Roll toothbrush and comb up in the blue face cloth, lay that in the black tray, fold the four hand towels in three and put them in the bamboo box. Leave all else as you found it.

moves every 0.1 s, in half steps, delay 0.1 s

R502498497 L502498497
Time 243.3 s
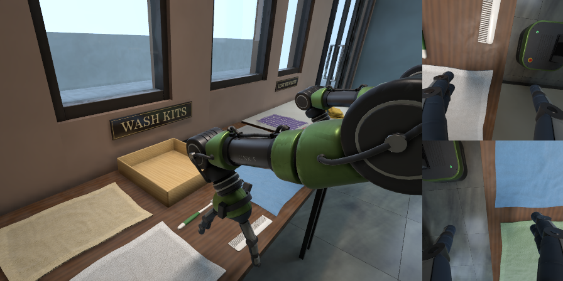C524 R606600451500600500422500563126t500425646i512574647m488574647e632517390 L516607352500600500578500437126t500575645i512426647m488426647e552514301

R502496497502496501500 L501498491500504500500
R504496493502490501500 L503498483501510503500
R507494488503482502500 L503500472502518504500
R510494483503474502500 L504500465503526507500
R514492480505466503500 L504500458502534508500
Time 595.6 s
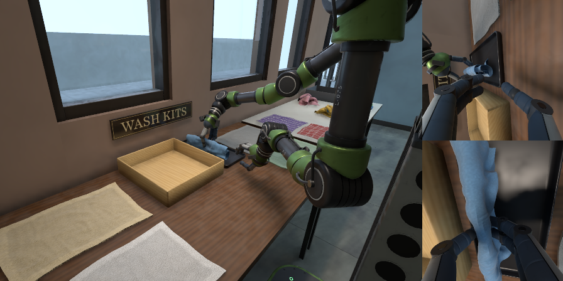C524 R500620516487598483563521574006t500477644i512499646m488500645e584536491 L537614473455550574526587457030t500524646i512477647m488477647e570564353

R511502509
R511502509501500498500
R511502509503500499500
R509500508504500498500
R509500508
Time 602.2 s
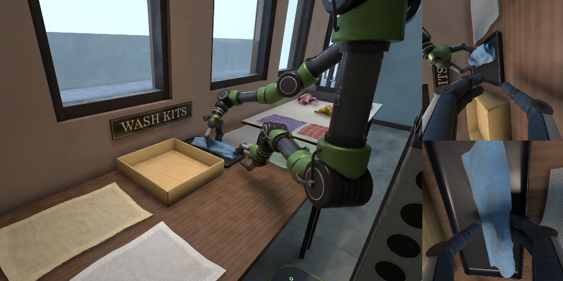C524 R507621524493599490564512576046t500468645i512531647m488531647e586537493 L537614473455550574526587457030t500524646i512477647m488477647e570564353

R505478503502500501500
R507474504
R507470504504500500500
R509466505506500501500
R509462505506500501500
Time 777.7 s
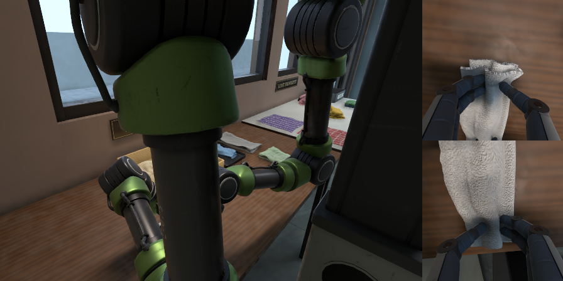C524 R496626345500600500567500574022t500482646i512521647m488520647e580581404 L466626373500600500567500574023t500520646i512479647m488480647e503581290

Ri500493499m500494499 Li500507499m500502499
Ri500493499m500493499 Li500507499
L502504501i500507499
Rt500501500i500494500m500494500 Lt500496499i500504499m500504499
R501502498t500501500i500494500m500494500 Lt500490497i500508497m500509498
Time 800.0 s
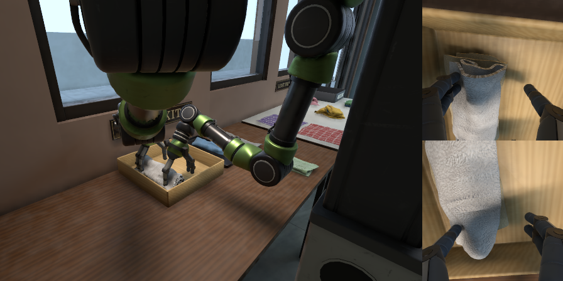C524 R473621443500600500565500576109t500436646i512563647m488563647e550583402 L443622470500600500565500576110t500564646i512437646m488437647e462544379

R499500495 L499502495
R497500493 L498502492m500499499
R496502491 L496500491
R496502491 L496502488
R494502490 L494500490
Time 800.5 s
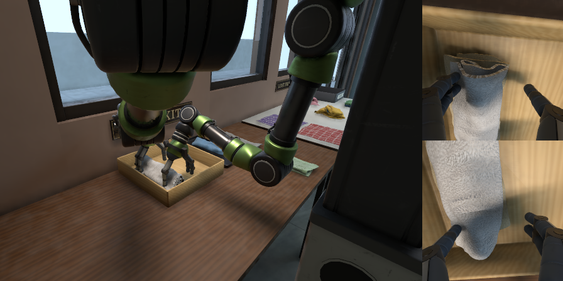C524 R473621443500600500565500576109t500436646i512563647m488563647e550583402 L442622469500600499565500576110t500564646i512437646m488437646e462544378

R493500491 L494502490
R493500491 L494500490
R495500492 L496502491
R496500491 L496500491
R496500491 L496500491m500500501
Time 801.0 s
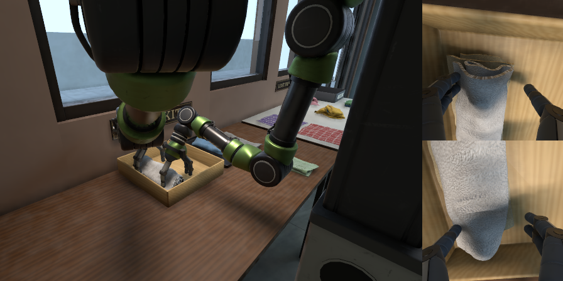C524 R471622441500600500565500576109t500436646i512563647m488563647e550583401 L441623468500600500565500576110t500564646i512437646m488437646e462546377

R496500491 L496502488
R495500492 L496502488
R497500493 L496502491m500501500
L498500496
R499500497
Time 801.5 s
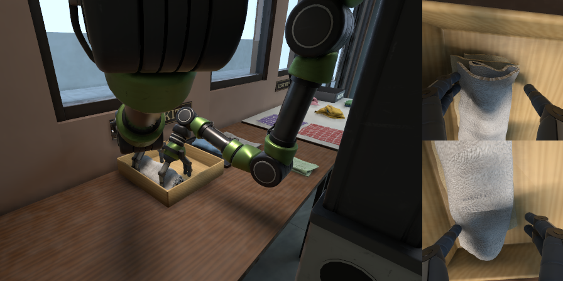C524 R471622440500600500565500576109t500436646i512563647m488563647e550583401 L440624466501600499565500576110t500564646i512437646m488437647e461547376

L501498498
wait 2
R502494497 L502494497
R502490497 L502488497
R505482496503500499500 L502480497503500499500
R506476494 L499474497
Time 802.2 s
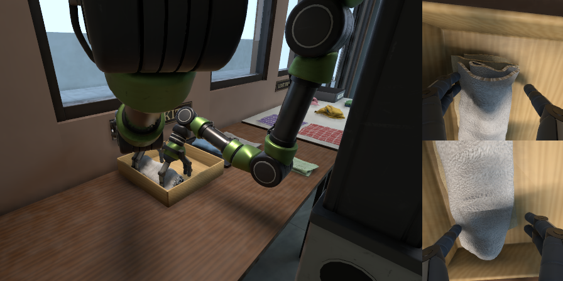C524 R471622440500600500565500576109t500436646i512563647m488563647e550583401 L440623466501600499565500576110t500564646i512437646m488437647e461548375

R507472492504500498500 L499470497504500500500
R508470491504498498500 L499466497
R509468493505500499500 L501464498503500499500
R509466496505500499500 L501464498504500498500
R509468501505500499500 L504466500505500499500
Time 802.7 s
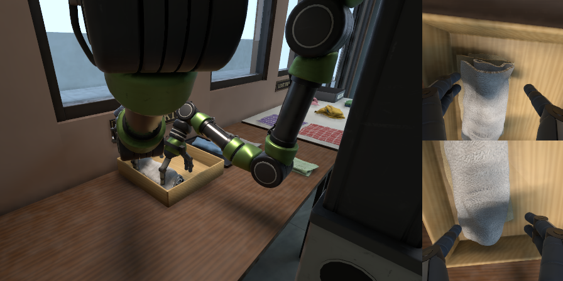C524 R472616439501600503565497576109t500436646i512563647m488563647e550583401 L440617467501600502565498576110t500564646i512437646m488437647e462551373

R509468505505500499500 L507468504507500497500
R509470508507500497500 L509466508507500497500
R511470509507500497500 L509466508507500497500
R511470509507500497500 L511466509507500497500
R511470509507500497500 L511470509507500497500
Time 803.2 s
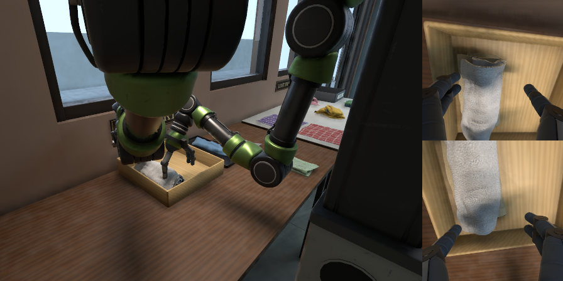C524 R474609441503600508565492576109t500436646i512563647m488563647e549583401 L441609468503600507565493576110t500564646i512437646m488437647e463553371

R513476513507500497500 L512472512508500498500
R516482516507500497500 L513478513508500498500
R518490520508500495500 L518484517508500498500
R520492521509500496500 L521490519509500496500
R520496521509500496500 L522492522509500496500
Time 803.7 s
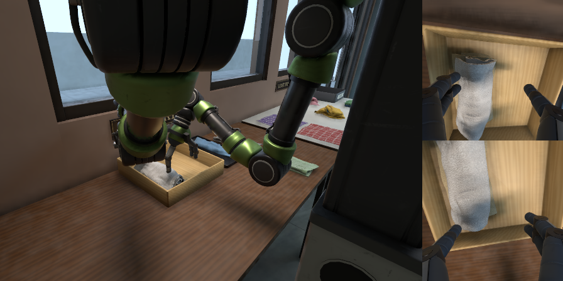C524 R477605444505599512565488575109t500436646i512563647m488563647e549582402 L444605471504599512565488575110t500564646i512437646m488437647e464553372

R519502518 L520496521509500496500
R515512514504500498500 L516508516
R511522509 L511520509
R506528506 L507528504
R505530503 L505530503
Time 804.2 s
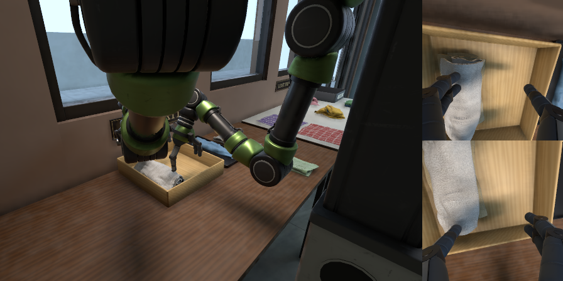C524 R481607448507598516564483575109t500436646i512563647m488563647e550583401 L448606476507598517565483574110t500564646i512437646m488437647e465552373

R502530501 L504532500
R503530499 L503532499
R501530498 L502530497
R502528497 L499526497
R499522497 L499522497
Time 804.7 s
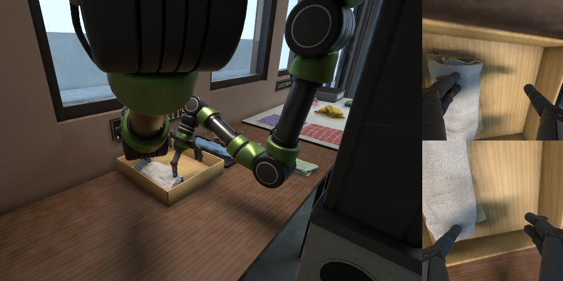C524 R481613449507598516564483575109t500436646i512563647m488563647e552583400 L448613477507598517565483574110t500564646i512437646m488437647e465551374

R499516497 L499516497
hold
hold
hold
hold
Li500499500
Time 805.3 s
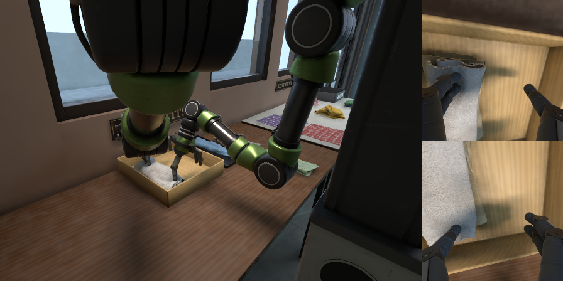C524 R481617449506598516564484575110t500436645i512563647m488563647e553583400 L448616477506598517565483575110t500564646i512437646m488437646e464550375

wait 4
R501494498 L500494496
R501488498 L500488496
R499476497 L500478496
R496466495 L499468495
R495460492 L496460491i500500501
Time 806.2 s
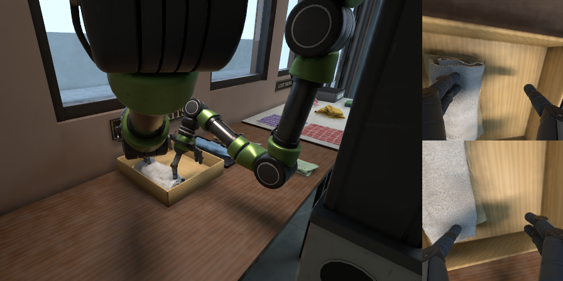C524 R481613449507598516564483575110t500436645i512563647m488563647e552583400 L448613477506598517565483574110t500564646i512437646m488437646e464551374

R494460490 L494458490
R494466490 L494466490i500501500
R496474491 L496474491
L499484495
hold
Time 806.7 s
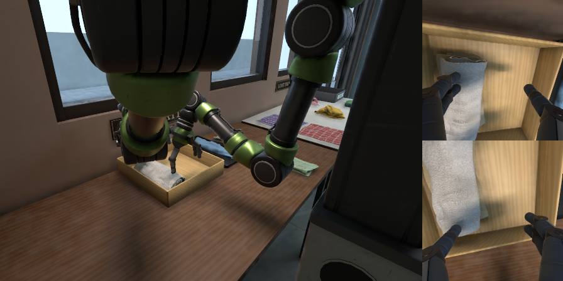C524 R480607448507598517564483575110t500436645i512563647m488563647e550583401 L447607475507598517564483574110t500564646i512437647m488437647e464552372

hold
hold
R500500500503500499500 L503500499
R499504502 L504504500503500499500
R498508503505500496500 L509508505505500496500
R497510505506502494500 L512512507506502494500
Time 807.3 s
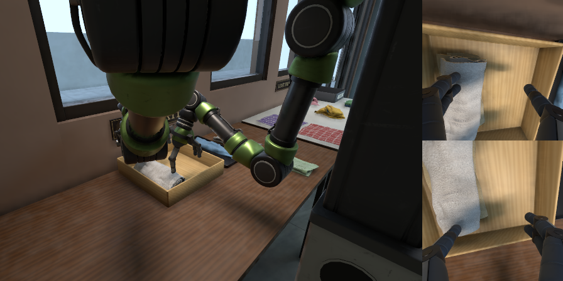C524 R480607448507598517564482574110t500436645i512563647m488563647e550583401 L447607476507598517564483574110t500564646i512437647m488437647e464552372

R498514508508502495500 L513514510506502494500
R498516508508502495500 L513516510508502495500
R501520505 L511520509
R502524504504500498500 L509522505504500498500
R503524502 L505524503
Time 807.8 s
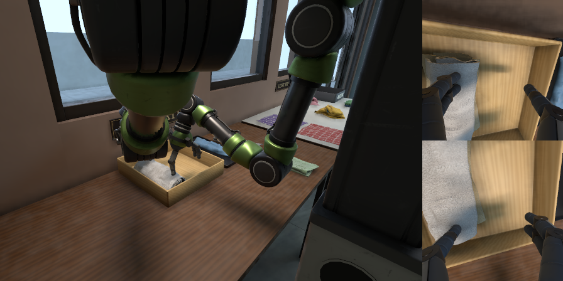C524 R480611450511597522564477573110t500436645i512563647m488563647e549583401 L450611478511597521565477573110t500564646i512437647m488437647e464552373

R503522502 L504522500
R502518501 L504518500
R503514499 L504512500
R503508499 Li500499500
hold
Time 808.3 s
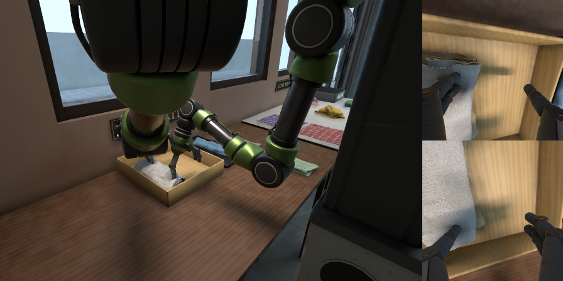C524 R480615451511597522564476573110t500436645i512563647m488563647e551583401 L451615479511597522564476573110t500564646i512438647m488437646e464550375

hold
L499502497
hold
hold
Li500499500
Rt500502501
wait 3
R503500502 L503500499
R506500506 L504500500m500501501
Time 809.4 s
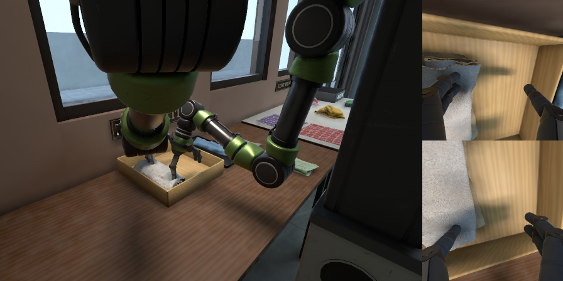C524 R480616451511597522564476573110t500435646i512563647m488563647e551583400 L451615480511597522564477573110t500564646i512437647m488437646e464549375

R508500507 L505500503
R508498507t500502500 L505500503
R508498507 L505500503
R509498508 L506500501
R509500508 L506498501m500501500
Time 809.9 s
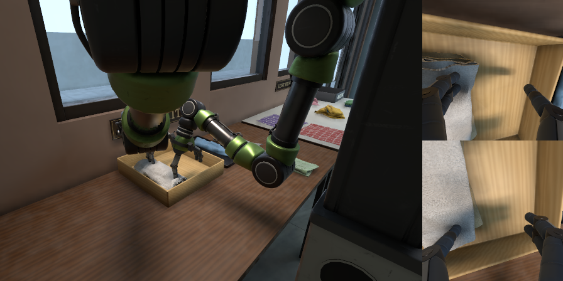C524 R481615452511597522564476573109t500436646i512563647m488563647e551583401 L451615481511597522564477573111t500564646i512436647m488437647e464548376

R509498508 L505498503i500501500
R508498507 L505498503
R508498507 L505498503
R508498507 L505498503
R506498506
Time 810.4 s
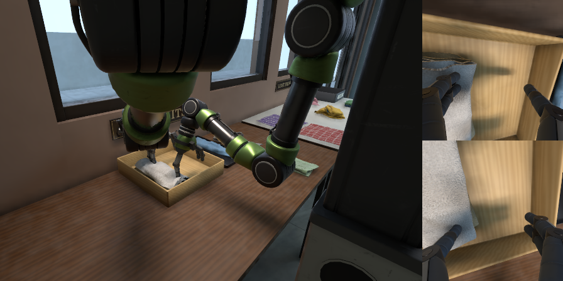C524 R483615454511597522564476573109t500437645i512563647m488563647e551583401 L452615482511597522564476573110t500564646i512437647m488437647e465547377

L504500500
R502500501t500500501
R501500498
hold
hold
